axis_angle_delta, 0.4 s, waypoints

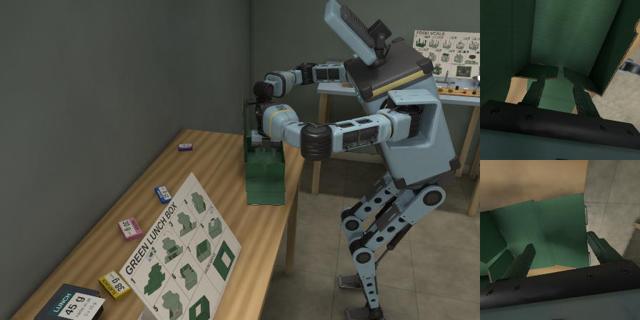R 523 -230 47, 0 3 -100, 2 -100 -3, 92. L 519 111 90, 1 0 -100, -100 -2 -1, 49. Base. Camera 550 1523 904, 4 -87 -50, -100 -4 -2

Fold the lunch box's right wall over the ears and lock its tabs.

right position: 0.0 2.7 2.6; rotation: 0.91 0.05 0.42 1.2; gripper: 9.0
left position: -0.1 0.2 -1.4; rotation: 0.17 0.98 -0.10 1.0; gripper: 5.1
base: 0.0 0.0 0.0
